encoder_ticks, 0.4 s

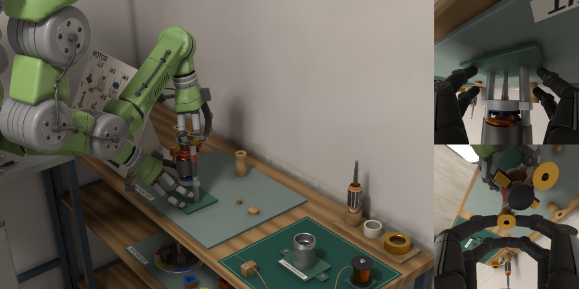R joints -19 -23 70 71 108 151 95, 452 -107 205, 11 -13 -99, 79 61 1, 17, tips 19 -16 131, 18 17 130, -18 5 130, -18 -5 130. L joints -40 -12 -10 110 155 48 95, 429 -50 42, 66 -36 -66, 48 88 0, 91, tips 19 54 147, 18 -53 147, -18 -54 147, -18 54 147. Torso joints 800. Base. Camera -329 -1300 927, 51 73 -46, 81 -59 -5
1828,1781,2847,2853,3275,3765,3126,17,19,-16,131,18,17,130,-18,5,130,-18,-5,130,1591,1914,1940,3297,3810,2592,3126,91,19,54,147,18,-53,147,-18,-54,147,-18,54,147,800,0,0,2048

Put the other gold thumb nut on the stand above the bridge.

1831,1769,2978,2673,3211,3851,3639,2,18,-2,122,18,-2,120,-18,-15,116,-18,14,116,1583,1925,1928,3274,3783,2583,3157,101,20,53,147,18,-64,147,-18,-54,147,-18,54,147,800,0,0,2048
